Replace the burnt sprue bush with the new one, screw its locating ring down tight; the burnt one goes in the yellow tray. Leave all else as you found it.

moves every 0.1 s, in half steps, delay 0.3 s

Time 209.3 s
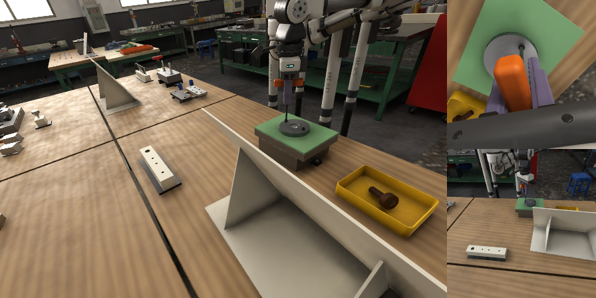C534 R539567402500600500517500599017e622510438

R500502500500594500500e505544482
R500502500502616499500e504538484
R500502500502620499500e502532487
R498502501500620500500
R498502501500622500500e499544482
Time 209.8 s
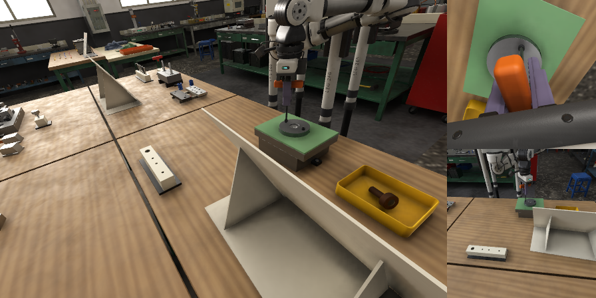C534 R539568402500600500548500588017e623515436

R498502501502620499500e500538485
R500502500502620499500e501514496
R500502500500620500500e499512496
R500502500500620500500e501498502
R498502501502620499500e499502498
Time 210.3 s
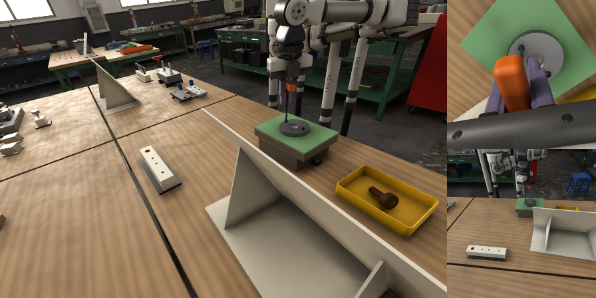C534 R539568402500600500600500496017e623525432

R498502501502618499500e501494502
R498502501500618500500e499504498
R500502500500620500500e500502500
R500502500500620500500e500504500
R500502500500620500500e501496504
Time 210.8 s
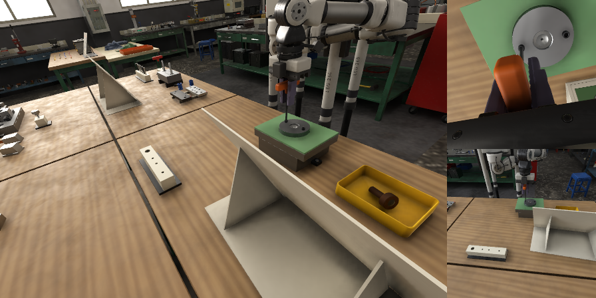C534 R539568402500600500540500408017e623525432

R498502501500620500500e500500500
R498502501500620500500e499510496
R500502500502620499500e500500500
R500502500502618499500e500502500
R500502500500618500500e501498502
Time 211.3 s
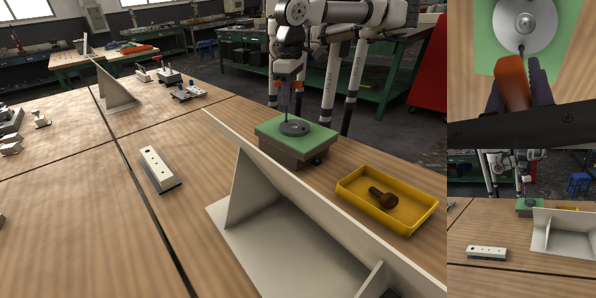C534 R539568402500600500436500424017e623525432

R498502501500620500500e499510496
R500502500500620500500e501498502
R500502500500612500500e500504500
R500502500500570500500
R498502501500526500500
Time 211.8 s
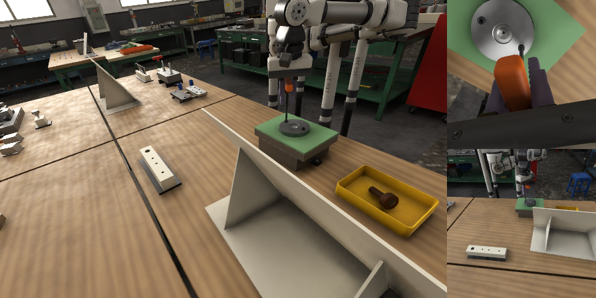C534 R539568402500600500403500524017e623526431

hold
hold
R499496498
R499490498501492502500
R500490500501452502500e499472509
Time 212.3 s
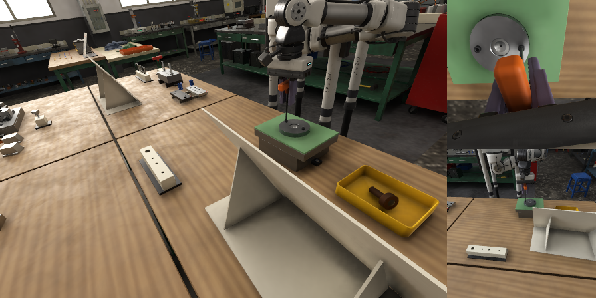C534 R539568402500600499429501570017e623527431

R500494500500406500500e500456515
R500498500500384500500e500450519
R500500500498382501500
R502500499500382500500e498450521
R500498500500380500500e499474511
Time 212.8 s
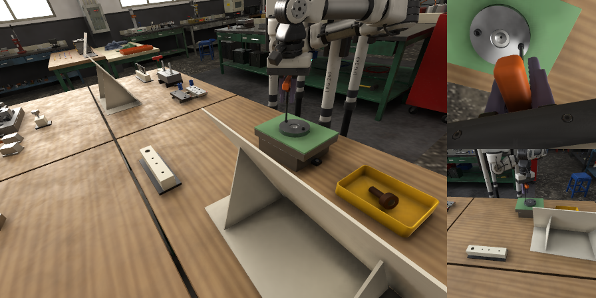C534 R539567402500600500405500531017e623522433

R500500500500380500500
R500500500498380501500e501498502
R500500500498380501500
R500500500500382500500e499502498
R500500500500382500500e501508496
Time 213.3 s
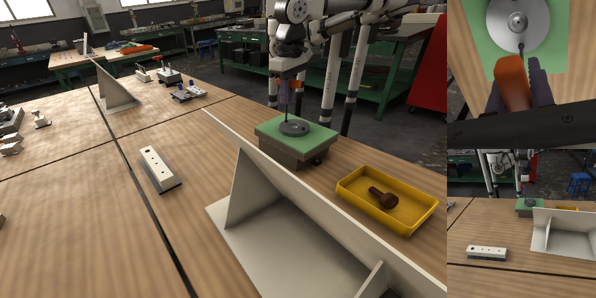C534 R539567402500600500430500429017e622513437

R500500500500380500500e502504499
R500500500500380500500e501504498
R500498500500380500500e500498500
R500498500500380500500e502504499
R500500500500380500500
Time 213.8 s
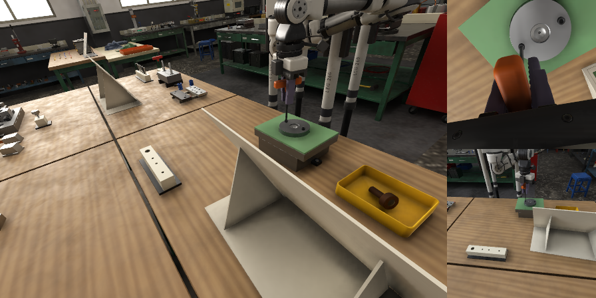C534 R539567402500600500533500406017e622512437

R500500500498382501500e501498502
R500500500498380501500e502500501
R500500500501380502500e502504499
R500500500500380500500e501504498
R500500500500380500500e500500500
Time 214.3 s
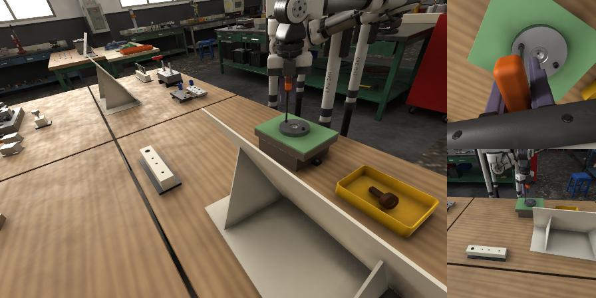C534 R539567402500600500597500477017e622512437

R500500500498382501500e500504500
R500500500498382501500
R500500500500388500500
R500504500500428500500
R500508500
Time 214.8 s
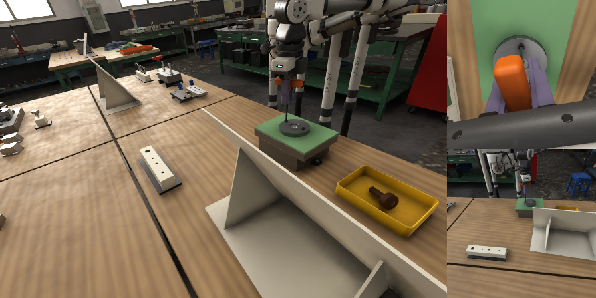C534 R539567402500600500555500584017e622513437

R500508500
R500506500501508502500
R500504500500548500500
R500504500500594500500
R500504500500616500500e504552478
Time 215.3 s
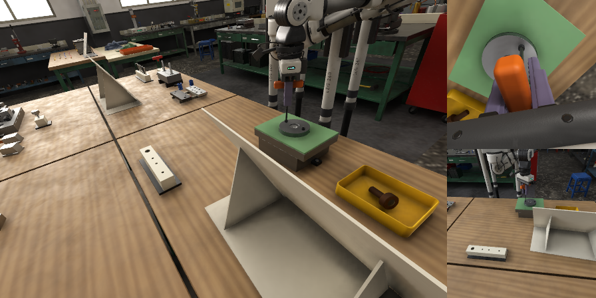C534 R539568402500600500516500599017e622508438

R500504500502620499500e504534486
R498502501500622500500e500532487
R498502501500622500500
R498502501502622499500e498548480
R500502500502622499500e500520492
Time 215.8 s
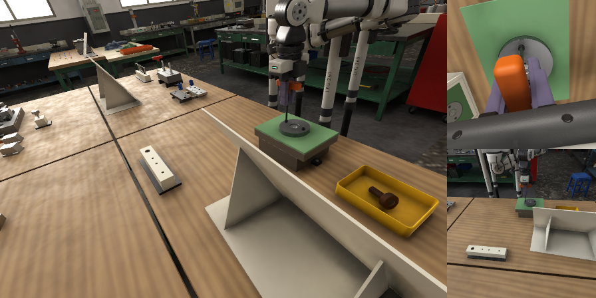C534 R539568402500600500587500550017e623518435

R500502500500620500500e502508499
R498502501500620500500e501510498
R498502501502620499500e499502498
R498502501502620499500e502502499
R500502500500618500500e501498502
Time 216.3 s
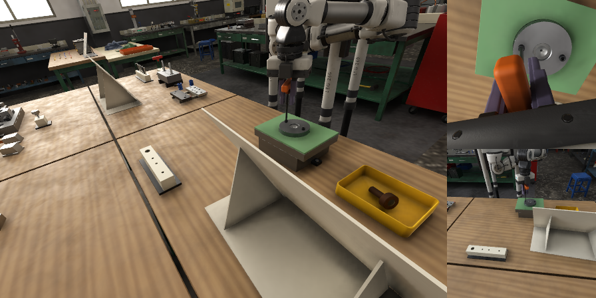C534 R539568402500600500583500444017e623525432

R500502500500620500500e502508499
R500502500500620500500e501500502
R498502501500620500500e499504498
R498502501500618500500e501494502
R498502501500620500500e499506498
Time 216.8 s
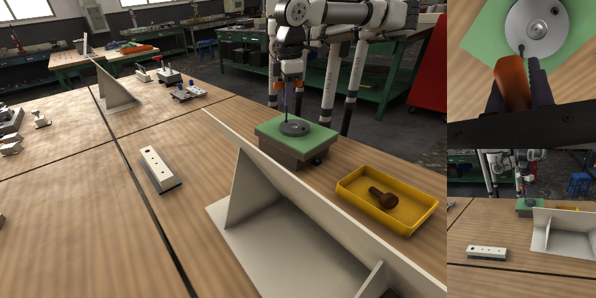C534 R539568402500600500497500400017e623526432

R500502500500620500500e501500502
R500502500502620499500e499504498
R500502500502620499500e501496502
R500502500500620500500e500504500
R498502501500618500500e500522494
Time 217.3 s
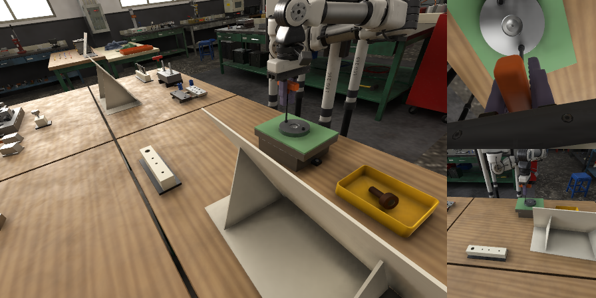C534 R539568402500600500409500459017e623525432

R498502501500610500500
R498502501500570500500e497526490
R500502500501526502500
hold
hold
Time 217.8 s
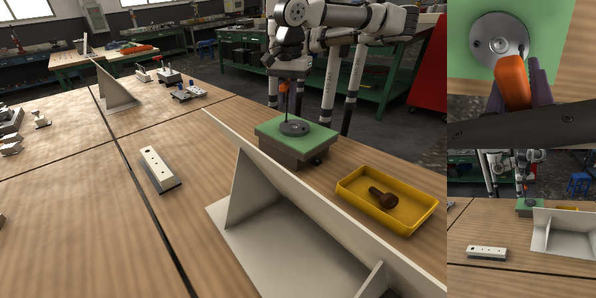C534 R539568402501600500425501567017e622529430

R498496499500500500500e501490502
R498490501500494500500e501464510
R500490500501454502500e502444520
R500494500499410502500e501442523
R500498500500388500500
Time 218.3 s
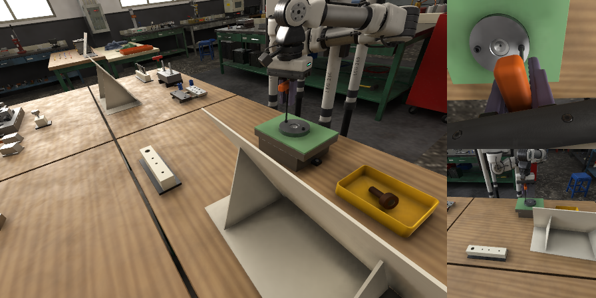C534 R539568402500600500429500570017e622529430

R500500500500382500500
R502500499500382500500
R502498499498382501500
R500500500498380501500e499478511
R500500500500380500500e499494502
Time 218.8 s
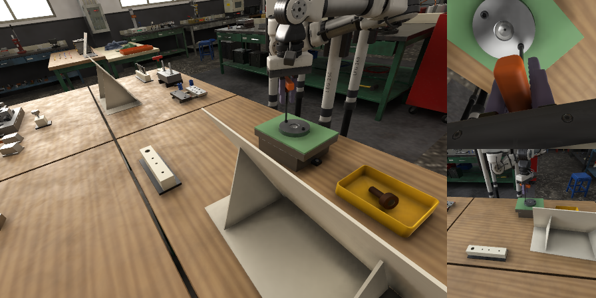C534 R538567402500600500400500501017e623517435

R500500500501380502500e502506499
R500498500500380500500e500498500
R500500500500382500500e499504496
R500500500500382500500e500500500
R500500500500380500500e499502498
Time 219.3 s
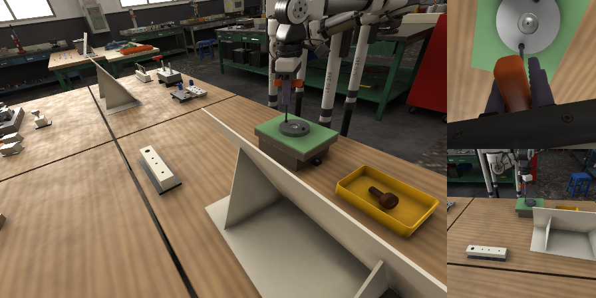C534 R539567402500600500455500411017e622513437

R500500500500380500500e499504498
R499500498498380501500e500500500
R500500500500380500500e501496502
R500498500500380500500e498494501
R500500500500380500500e499504498
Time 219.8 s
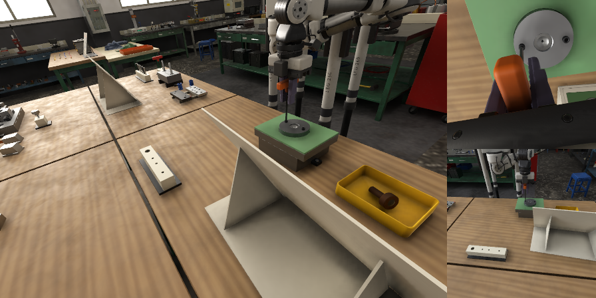C534 R539567402500600500560500420017e622513436

R500500500500382500500e501498502
R500500500498382501500e502504499
R500498500498380501500e502502499
R500500500501380502500e500502500
R500500500501380502500
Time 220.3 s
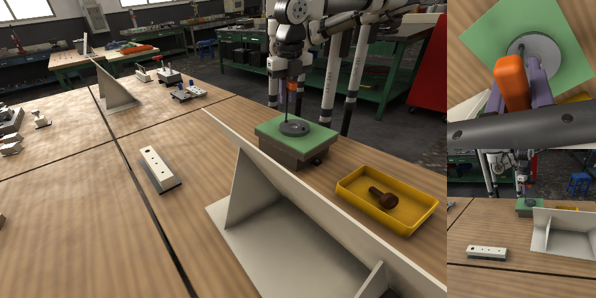C534 R539567402500600500596500530017e622512437

R500500500500386500500e499494502
R501504502500426500500
R500510500500472500500e501512496
R500508500
R500506500500504500500
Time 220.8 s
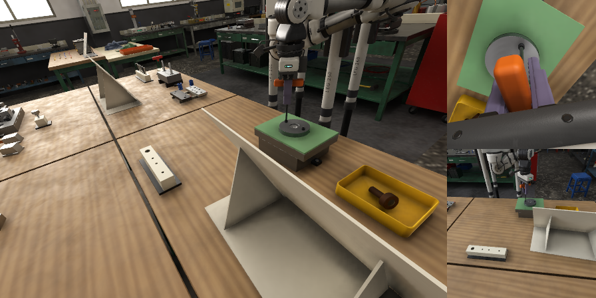C534 R539567402500600500528500596017e622511437

R500504500500544500500
R500504500500590500500
R498504501500616500500e502532487
R498504501500622500500
R498504501500620500500e502538487
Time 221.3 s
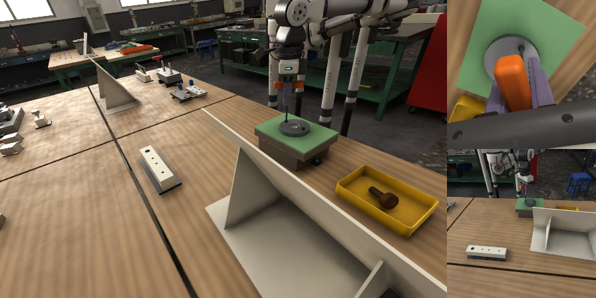C534 R539568402500600500536500593017e623514436

R498502501502620499500
R500502500502622499500e500524492
R500502500502622499500e501508498
R498502501500620500500e501508498
R498502501500620500500e500500500
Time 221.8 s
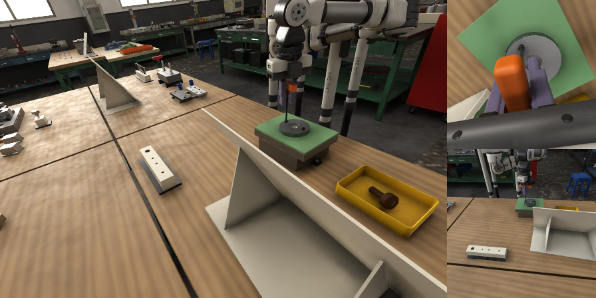C534 R539568402500600500598500521017e623524432

R498502501502620499500e500500500
R500502500502618499500e501498502
R500502500500620500500e499508498
R500502500500620500500e502502501
R498502501500620500500e499504498
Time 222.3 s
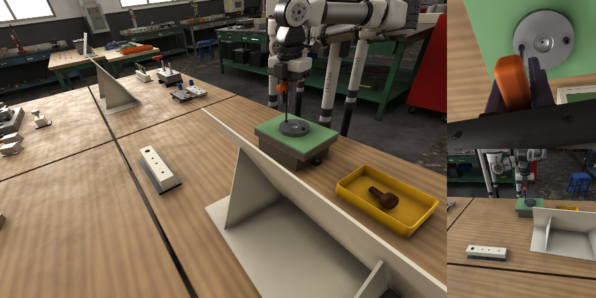C534 R539568402500600500552500415017e623525432

R498502501502618499500e501494502
R498502501502620499500e499502498
R500502500500620500500e501500502
R500502500500620500500e502506499
R500502500500618500500e502508499
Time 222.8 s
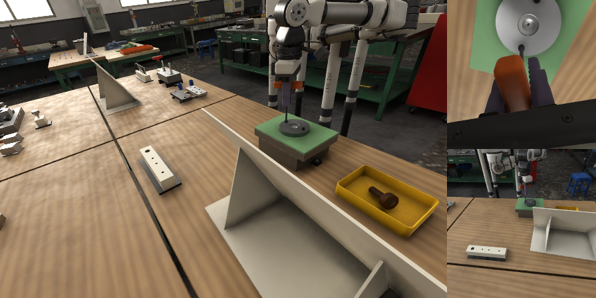C534 R539568402500600500456500410017e623525432

R500502500502620499500e499504498
R500502500502620499500e501496502
R500502500500620500500e501498502
R498502501500614500500e501514496
R498502501500574500500
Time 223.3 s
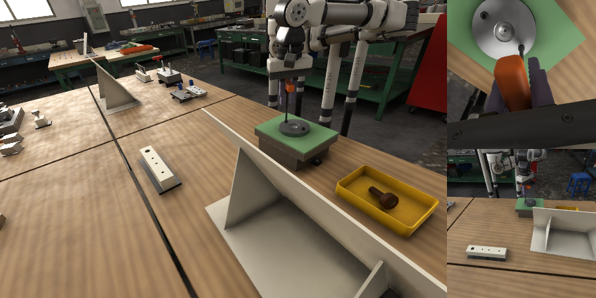C534 R539568402500600500400500500017e623526431

R500502500501528502500
hold
R500502500500500500500
hold
R498496501
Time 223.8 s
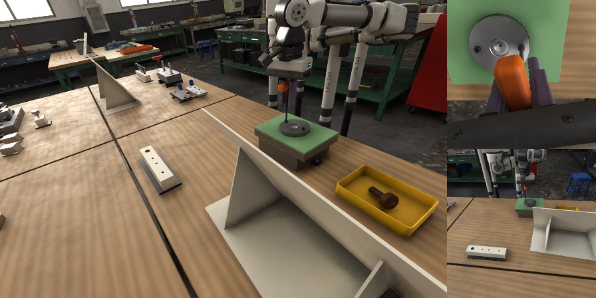C534 R539568402500600500429500570017e623528431

R498490501501496502500
R500490500501456502500e500476508
R500494500501410502500e503460516
R500498500500386500500e501452518
R499500498500380500500e500450519
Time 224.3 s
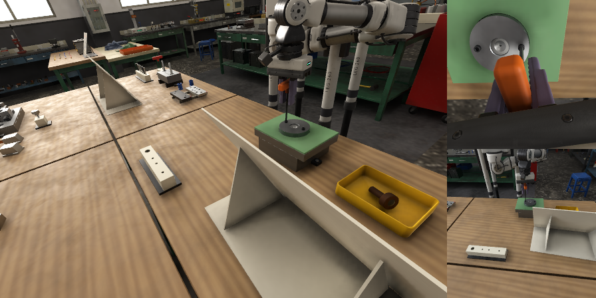C534 R539568402500600500428500570017e623528431

R502500499500380500500
R502500499498380501500e498456520
R500500500498380501500e499480509
R500498500500382500500
R500500500501382502500e498498501
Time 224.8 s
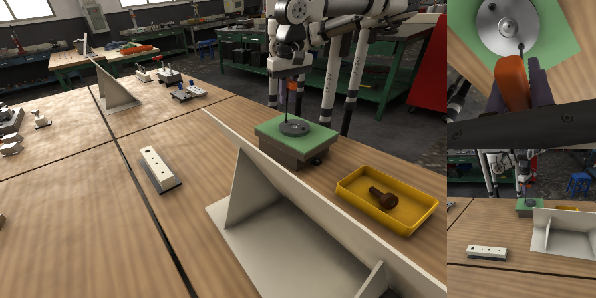C534 R539567402500600500405500468017e623516435

R500500500500380500500e499504498
R500500500500380500500e500500500
R500498500500380500500e499504498
R500498500500380500500e500498500
R500500500500382500500e501504498
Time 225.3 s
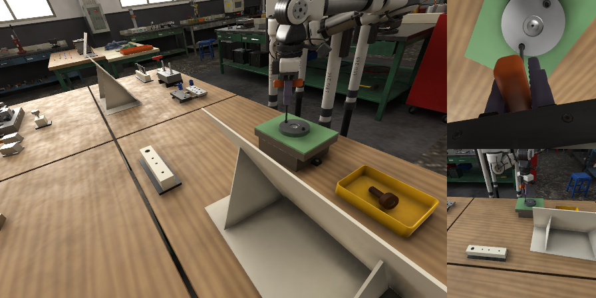C534 R539567402500600500487500401017e622513437

R500500500500382500500e499502498
R500500500500380500500e499504498
R500500500500380500500e499496502
R500500500498380501500e499496502
R500500500498380501500e500502500
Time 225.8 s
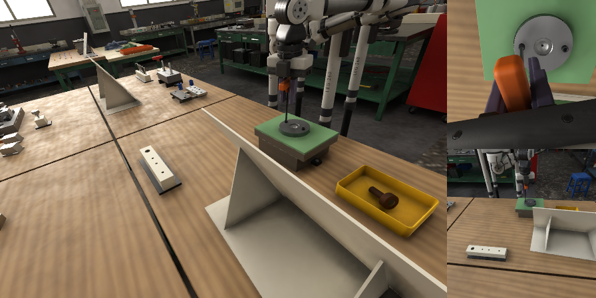C534 R539567402500600500583500444017e622513436

R500500500500380500500e500498500
R500500500500380500500e501504498
R500500500500380500500e500500500
R500500500498382501500e502504499
R500500500498386501500
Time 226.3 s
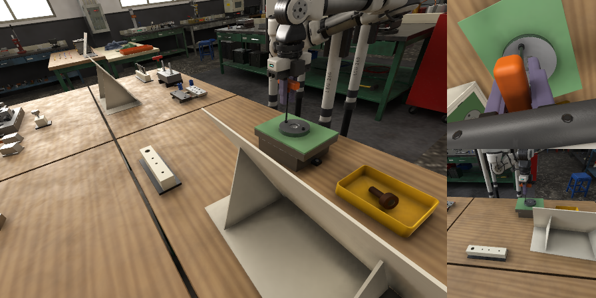C534 R539567402500600500591500540017e622512437

R500504500501426502500
R500508500500472500500
R500508500500494500500
R500506500500502500500
R500504500500528500500
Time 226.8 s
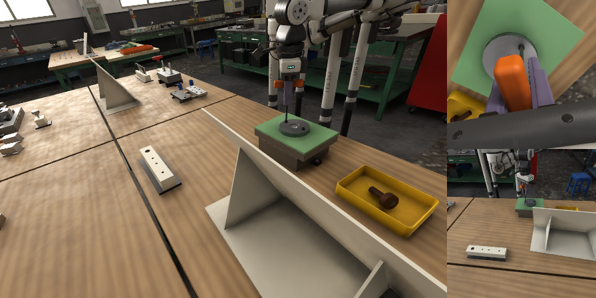C534 R539568402500600500516500599017e622511437

R500504500500556500500
R500504500500572500500
R500504500500576500500e503532489
R498504501500576500500e500514494
R498504501500576500500
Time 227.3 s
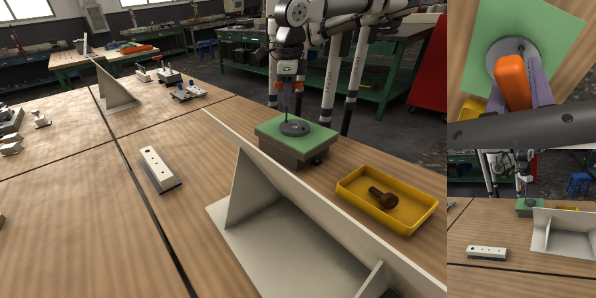C534 R539568402500600500540500591017e623514436

R498504501500576500500e500522492
R500504500502576499500
R500504500502578499500
R498504501500578500500e501530489
R498504501500578500500
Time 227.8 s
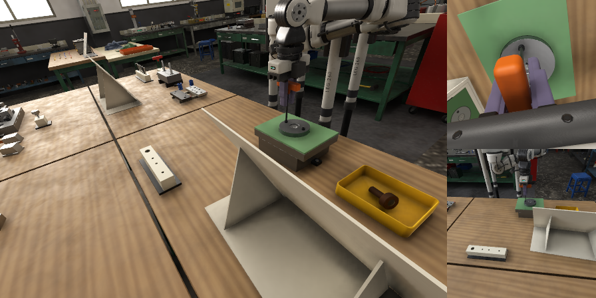C534 R539568402500600500586500551017e623520434

R498504501500580500500e499510496
R498504501502580499500e501494502
R498504501502578499500
R498504501500564500500e498514494
R498504501500546500500
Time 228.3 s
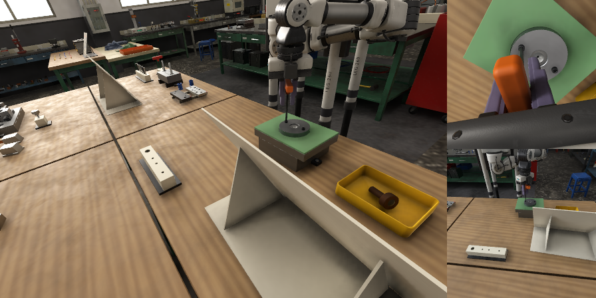C534 R539568402500600500598500479017e623526432

R498504501499536498500
R498504501499534498500e498498499
R498504501500532500500e499486504
R498504501500534500500e497480505
R498504501499534498500
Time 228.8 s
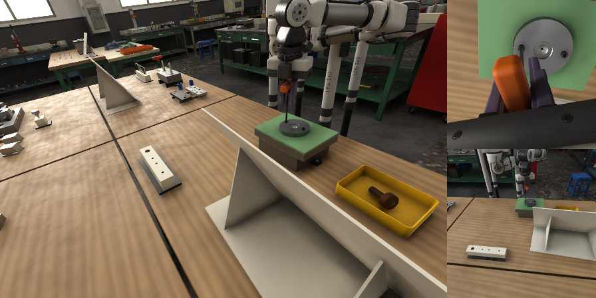C534 R539569402500600500582500442017e623527431

R498504501499534498500
R498504501500534500500
R498504501500534500500
R498504501499534498500
R500500500500500500500
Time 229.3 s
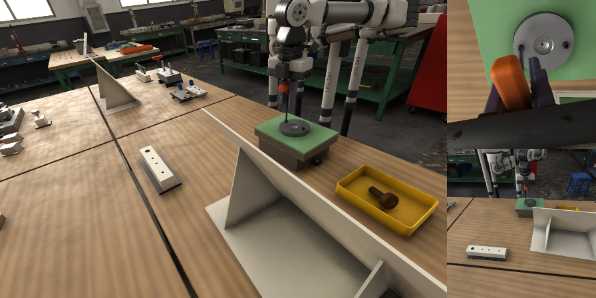C534 R539569402499600500567500426018e623524432

hold
hold
hold
hold
R500500500500484500500
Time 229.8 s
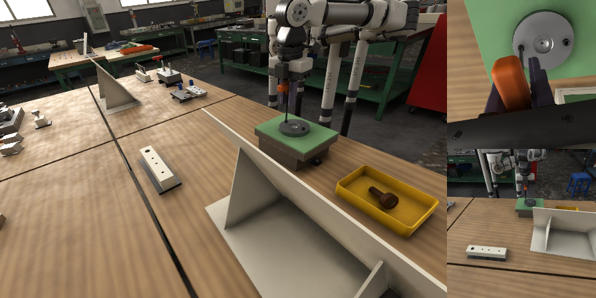C534 R539569402499600500563500423018e623526432

R500500500500468500500e502486506
R499500498500474500500
hold
hold
R500498500500490500500
R500496500500482500500
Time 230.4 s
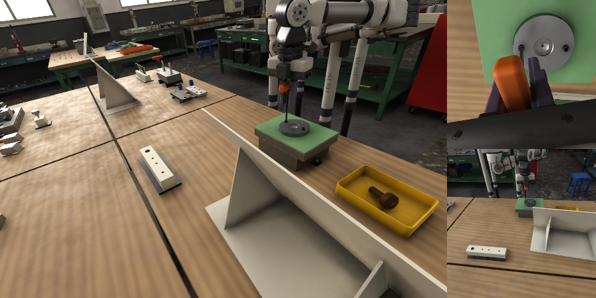C534 R539569402499600500574500432017e623524433

R500486500498486501500
R500478500
R493472498500500500500
R479472492e479476486
R450478482500506500500e458474465
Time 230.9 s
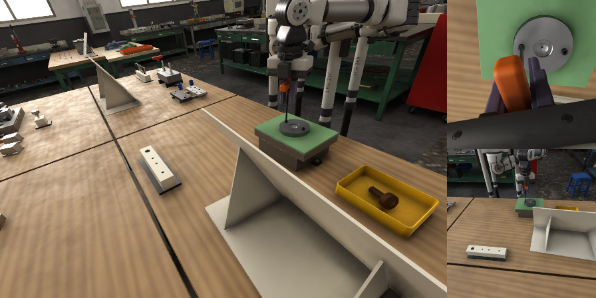C534 R539567402499600500580500440017e623523433

R423484473500508500500e435478445
R402490467500510500500e414484432
R390494462500512500500e402486432
R387498459498512501500e395488438
R385502458498512501500e393494445
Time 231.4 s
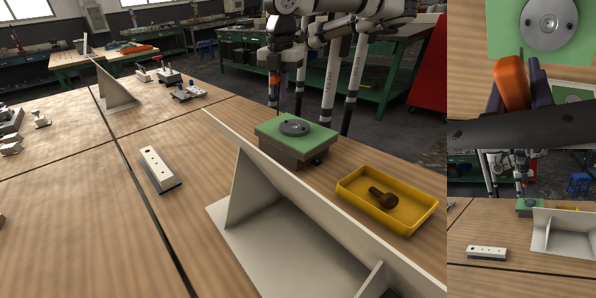C534 R529561399499600500578501438017e614517426

R385504460498512501500e389498452
R385506460498512501500e388500461
R385506460498512501500e386506468
R385508460498512501500e384510475
R387512457496512501500e384512483
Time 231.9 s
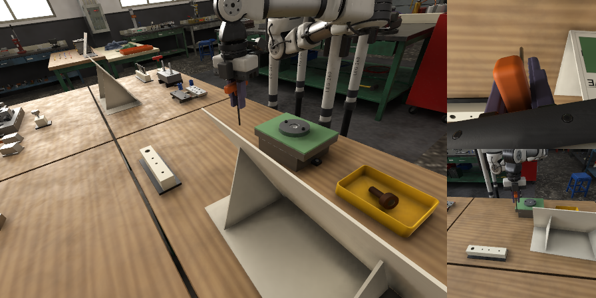C534 R499561388500600501571501430017e586515409

R387514457496512501500e383516492
R387516459498512501500e377520500
R390520461498512501500e375522509
R401526463498510501500e386520518
R417530469498510501500
